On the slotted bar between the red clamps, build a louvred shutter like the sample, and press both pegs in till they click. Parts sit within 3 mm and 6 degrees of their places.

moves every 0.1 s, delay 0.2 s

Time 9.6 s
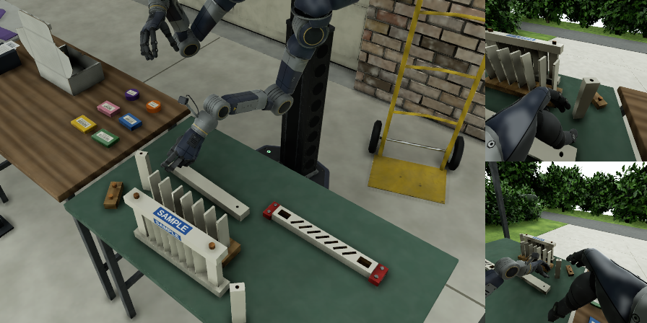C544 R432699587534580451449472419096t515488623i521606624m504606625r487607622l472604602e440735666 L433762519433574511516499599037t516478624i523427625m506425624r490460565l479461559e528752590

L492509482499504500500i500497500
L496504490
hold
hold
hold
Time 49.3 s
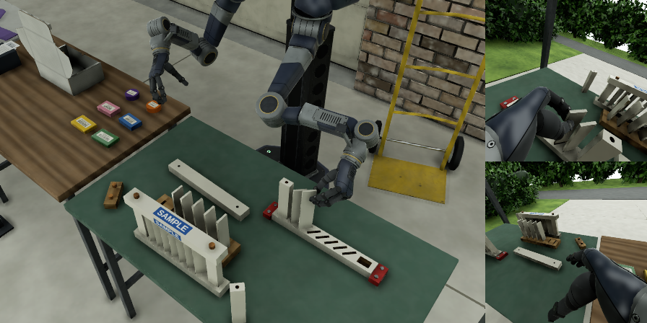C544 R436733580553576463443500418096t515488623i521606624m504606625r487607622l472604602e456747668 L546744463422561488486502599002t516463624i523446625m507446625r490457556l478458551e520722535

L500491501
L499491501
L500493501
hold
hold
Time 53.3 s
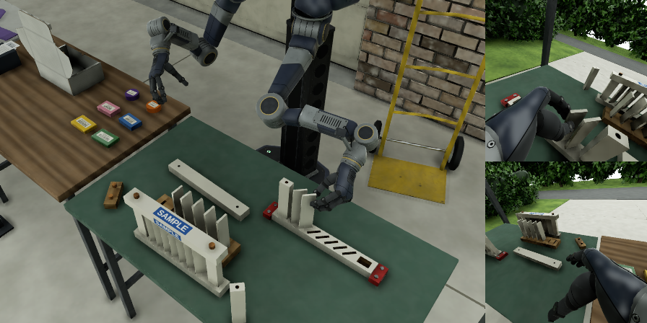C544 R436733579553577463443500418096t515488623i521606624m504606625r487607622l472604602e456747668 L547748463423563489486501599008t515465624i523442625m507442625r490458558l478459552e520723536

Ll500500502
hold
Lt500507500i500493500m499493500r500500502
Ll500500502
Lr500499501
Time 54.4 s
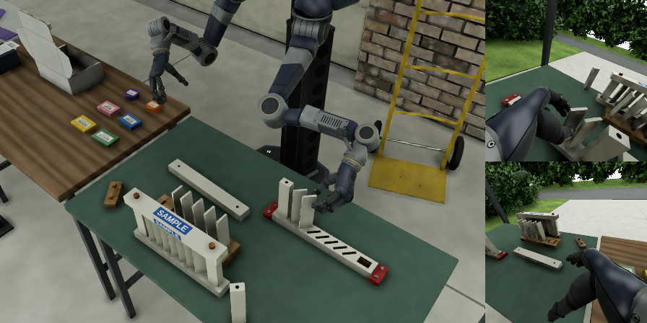C544 R436733579553577463443500418096t515488623i521606624m504606625r487607622l472604602e456747668 L547748463423563489486501599022t515472624i523435625m506435625r490460566l479460559e521723535

L513475502
L507475502e502487491
L496477501500499500500
L482481500500497500500
L469485499500496500500
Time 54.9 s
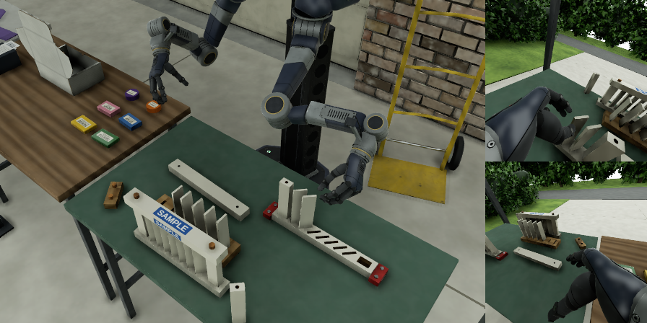C544 R437733579553577463443500418096t515488623i521606624m504606625r487607622l472604602e456747668 L552738463423563489486501599022t515472624i523435625m506435625r490460566l479461560e524718531

L459488499500494500500
L453489500500493500500
L451490502500491500500e458497536
L450492504500490500500e459496542
L449495507500490500500e462497549
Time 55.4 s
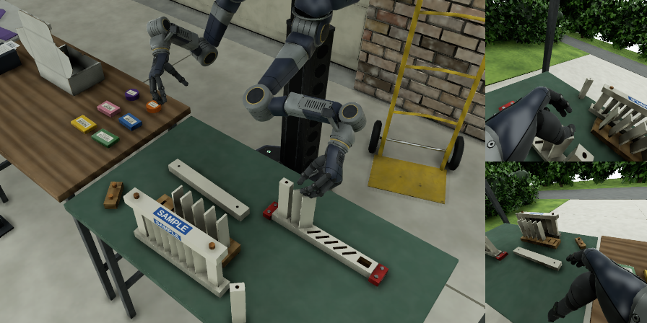C544 R436733579553577463443500418096t515488623i521606624m504606625r487607622l472604602e456747668 L534730462424563482477501597022t515472624i523435625m506435625r490460566l479461560e508717540

L449498509500489500500
L450500512500488500500
L451502515500487500500
L451505517500486500500
L451507519500486500500e482477558
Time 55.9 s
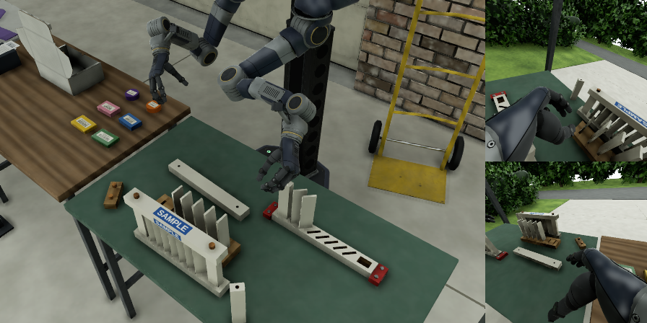C544 R436733579553577463443500418096t515488623i521606624m504606625r487607622l472604602e456747668 L507729465429563467458500591022t515472624i523434625m506435625r490460566l479461560e489715567

L454508518500487500500
L458507515500488499500
L463507513500489499500
L471505510500492500500e491444509
L480504506500494500500e494449499
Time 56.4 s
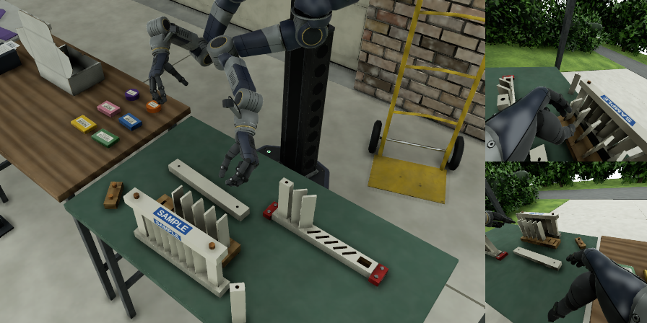C544 R436733580553576463443500418096t515488623i521606624m504606625r487607622l472604602e456747668 L484732472439563452438500579022t515472624i523434625m506435625r490460566l479461560e480702595

L485503504500496500500e497466496
L484503504500497500500e500496502
L486502504500496500500e503525511
L486503504500495499500
L478505506500494500500
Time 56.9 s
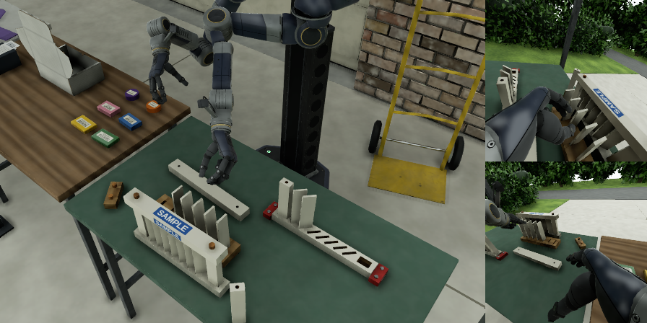C544 R436733580553576463443500418096t515488623i521606624m504606625r487607622l472604602e456747668 L469735476445563445429500570022t515472624i523434625m506435625r490460566l479461560e477682599

L471508507500492500500
L473507507500492500500
L481506504500494500500
L491503502
hold
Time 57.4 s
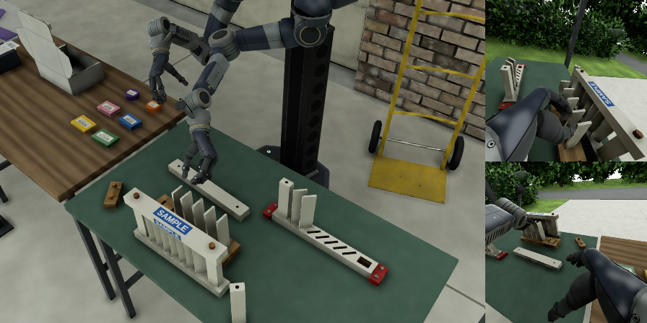C544 R436733580553576463443500418096t515488623i521606624m504606625r487607622l472604602e457746668 L456738479453563438421501561022t515472624i523434625m506435625r490460566l479461560e482704603

hold
hold
hold
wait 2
L501499499
hold
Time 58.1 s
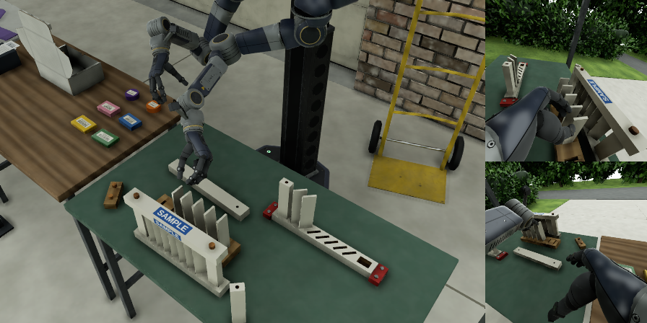C544 R436733580553576463443500418096t515488623i521606624m504606625r487607622l472604602e457746668 L454739480454563438420501560022t515472624i523434625m506435625r490460566l479461560e482706602

hold
hold
L499505496t500501500i500499500m500499500
L496509491
L495511489
L494511491
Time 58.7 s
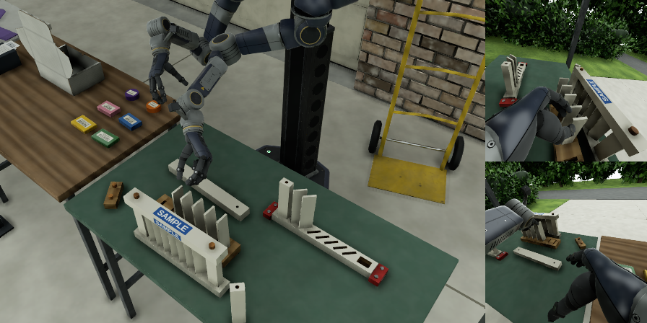C544 R436733580553576463443500418096t515488623i521606624m504606625r487607622l472604602e457746668 L453740479454563438420501560023t515472624i523434625m506435625r490460566l479461560e482706601

L495510493e499504488
L497508494
hold
L500500499
hold
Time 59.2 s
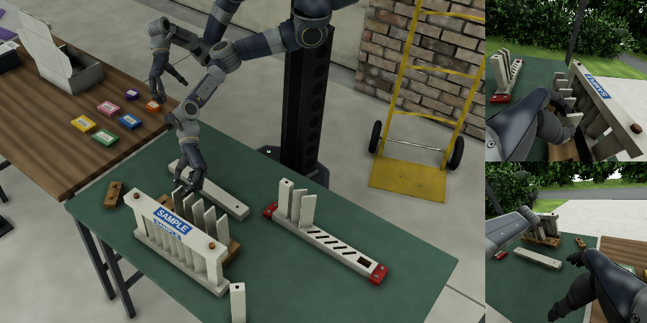C544 R436733580553576463443500418096t515488623i521606624m504606625r487607622l472604602e456747668 L450746474454563438420501560024t515473624i523434625m506434625r490460566l479461560e482709594

hold
Lt500495500i500504500m500505500
Li500505500
Lt500495500i500505500m500505500
Lt500495500i500506500m500506500
Lt500496500i500505500m500505500
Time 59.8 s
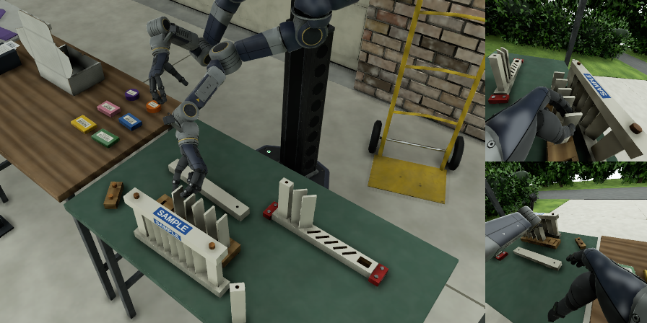C544 R436733580553576463443500418096t515488623i521606624m504606625r487607622l472604602e456747668 L450746473454563438420501560018t515469624i523436626m506437626r490460566l479461560e482709594

Lt500496500i500506500m500506500
Lt500495500i500506500m500506500
Lt500495500i500506500m500506500
Lt500497499i500502499m500502499
Lt501492497i499503498m500503497r500500499l500500498
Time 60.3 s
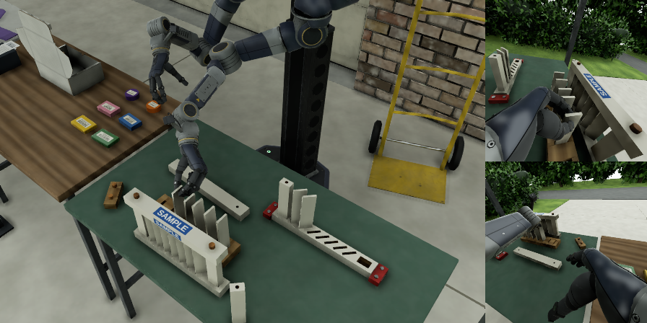C544 R436733580553576463443500418096t515488623i521606624m504606625r487607622l472604602e456747668 L450746473454563438420501560005t515464625i524444626m506444626r490460566l479461560e482709594

Lt501486494i498505497m500505496r500500497
Lt502484494i498506497m499506496l501500497
Li499507498m499507497r500500497
Lr500500497l501499497
Lt502486496
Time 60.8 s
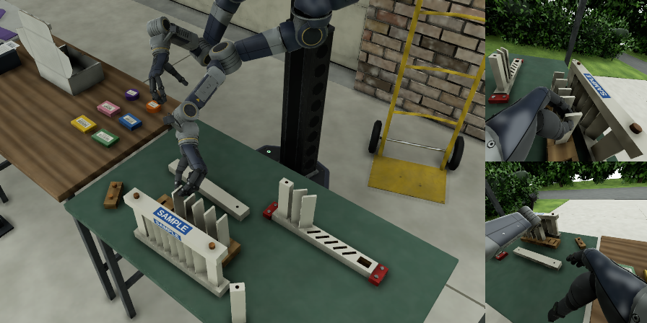C544 R436733580553576463443500418096t515488623i521606624m504606625r487607622l472604602e456747668 L450746473454563438420501560003t515463624i523445625m507445625r490460564l479461558e482709594

Li498507497r500500497l500500498e504509498
Lr500500497l500500498e509520496
L502499500e511524494
Lr500499497l500499498e512523493
Le513522491
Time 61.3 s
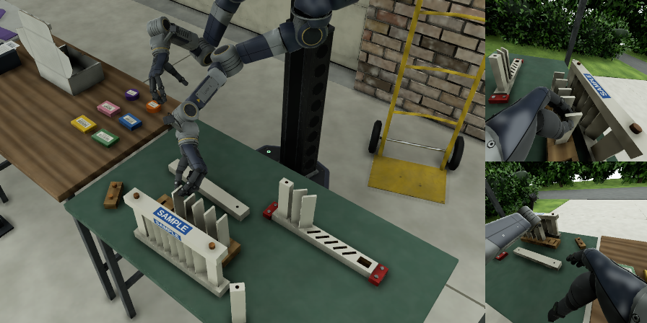C544 R436733580553576463443500418096t515488623i521606624m504606625r487607622l472604602e456747668 L450746473454563437420501560002t515463624i523445625m506445625r490460560l479461554e484713593

Le513521490
Lr500499499l500499499e513519489
Le514518487
Le514517486
L501499500t501486495r499499499l500499499e514516485
